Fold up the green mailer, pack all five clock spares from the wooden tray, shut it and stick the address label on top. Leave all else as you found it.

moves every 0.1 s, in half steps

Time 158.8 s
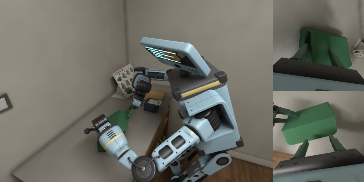C526 R482638454454589502503499600070e503596530 L448661427492585551500448586070e505631345

R481502489
hold
hold
hold
hold
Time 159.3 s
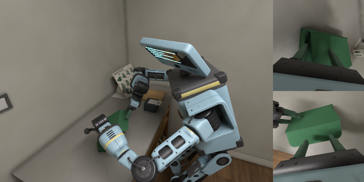C526 R480639453453588500500500600070e503596530 L448661427492585551500449586070e505631345

R497502501
R496502500
hold
hold
hold
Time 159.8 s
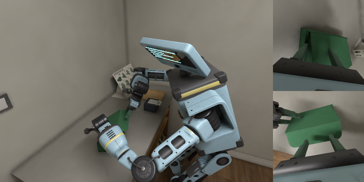C526 R480639453453588500500500600070e503597530 L448661427492586551500449586070e505631345

R492526494
R483548490
R479550493
R479542497
